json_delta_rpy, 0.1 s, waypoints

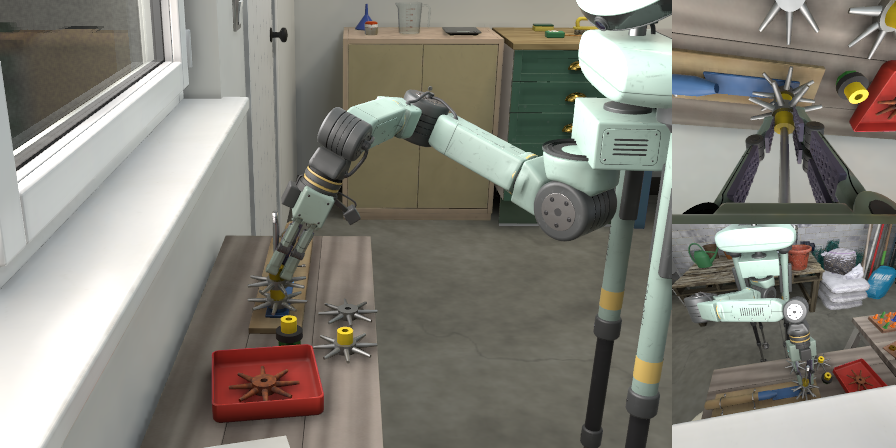R 733 152 104, 43 8 -90, -19 98 0, 23. Base. Camera 521 1411 644, 9 -93 -35, -100 -9 0

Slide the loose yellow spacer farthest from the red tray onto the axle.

{"arm": {"position": {"x": 0.0, "y": 0.1, "z": 0.0}, "grip": 0.30}, "base": {"forward": -0.4, "left": 0.5, "turn_left": 0.0}}
